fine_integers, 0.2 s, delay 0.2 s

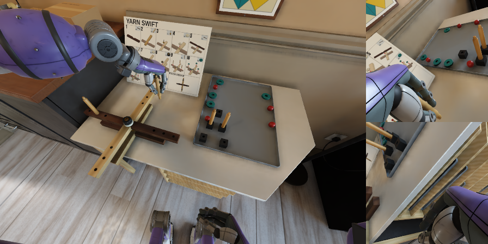R 171 -53 12, 23 96 -15, 70 -27 -66, 4, tips 15 37 125, 21 56 125, 4 56 125, -12 57 122. L 548 147 151, 0 0 -100, -70 72 0, 6, tips 15 -36 124, 25 -55 126, 7 -58 125, -10 -43 58. Base. Head 7 56. Camera 184 8 493, 55 7 -83, 12 -99 0
17090,-5268,1194,-17063,-5236,-7864,434,1496,3699,12464,2120,5626,12499,376,5640,12515,-1241,5694,12161,54782,14733,15082,11844,-29069,-32,576,1500,-3582,12429,2463,-5545,12575,650,-5770,12512,-1003,-4272,5772,0,0,0,1184,9803

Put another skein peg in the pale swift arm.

17094,-5261,1199,-17066,-5236,-7866,389,1562,3790,12411,2121,5619,12483,375,5660,12515,-1242,5719,12160,58079,21657,13937,14366,-27991,-55,0,1604,-4355,12218,2323,-5133,12466,628,-5562,12400,-1001,-4275,5764,-8,-14,-1,1194,9801
